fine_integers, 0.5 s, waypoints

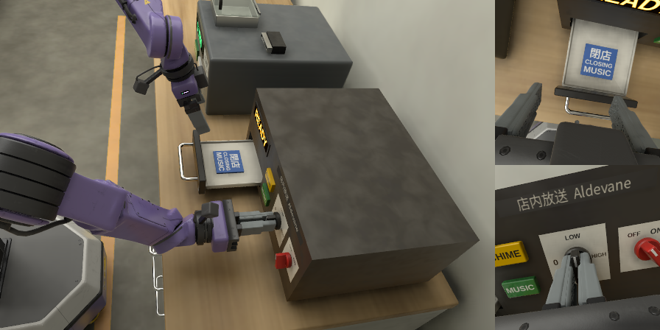R 690 -318 100, 100 -4 0, -4 -100 0, 10. L 584 -46 168, 38 -1 -93, -4 -100 0, 91. Camera 463 -685 735, 26 62 -74, 96 -23 14
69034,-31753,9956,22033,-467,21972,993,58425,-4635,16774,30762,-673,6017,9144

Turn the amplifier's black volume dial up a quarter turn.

69045,-31796,10035,22000,-453,21986,3393,58401,-4635,16781,30779,-656,6028,9144
